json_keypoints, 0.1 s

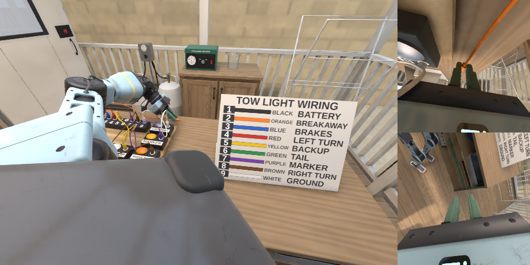R 421 -347 1113, 10 57 -81, 57 63 52, 21. L 330 734 907, 52 -40 -76, 62 78 1, 12. Base. Head 63 39. Camera 137 76 1358, 35 69 -63, 89 -45 0
{"right": {"points": [409.4, -415.6, 1210.5, 409.5, -359.9, 1102.2, 433.1, -333.8, 1123.5]}, "left": {"points": [268.3, 781.8, 997.9, 340.3, 746.5, 907.2, 320.4, 721.3, 906.9]}, "base": [0.0, 0.0, 0.000], "head": [1.101, 0.682]}

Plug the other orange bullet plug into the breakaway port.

{"right": {"points": [409.2, -415.7, 1210.5, 409.4, -359.9, 1102.2, 433.0, -333.8, 1123.5]}, "left": {"points": [258.3, 783.1, 1048.3, 323.6, 745.3, 954.5, 310.9, 729.2, 954.3]}, "head": [1.099, 0.681]}
